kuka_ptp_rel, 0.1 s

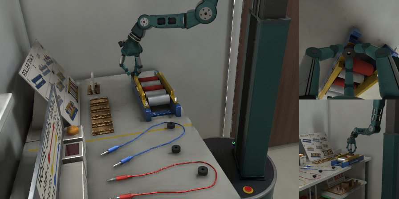R joints 6 4 85 16 -51 155, 465 -14 75, 0 0 -100, -97 -23 0, 28, tips 0 -22 152, 19 11 151, -20 11 152. Torso joints 773. Base. Camera 276 1278 603, 8 -88 -46, -100 -7 -5

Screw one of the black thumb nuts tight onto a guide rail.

PTP_REL {A1 1.43, A2 0.72, A3 -0.37, A4 5.90, A5 -3.41, A6 -10.39}
GRIP(29.9)
SET_thumb({thumb_x 0.0, thumb_y -1.9, thumb_z 0.0})
SET_index({index_x 0.7, index_y 1.4, index_z -0.1})
SET_middle({middle_x -1.4, middle_y 0.8, middle_z -0.1})
